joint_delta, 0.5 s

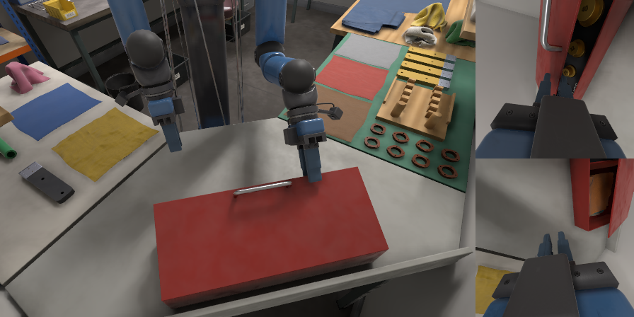R joints -19 8 120 -1 -106 -79, 502 -73 160, 36 11 -93, 92 11 37, 16. L joints 1 7 110 -5 -69 -84, 624 243 155, 74 9 -67, -66 -8 -74, 18. Torso joints 667. Base. Camera 947 58 625, -64 4 -77, 8 100 -2

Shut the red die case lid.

L497473491494542506499 B500500500
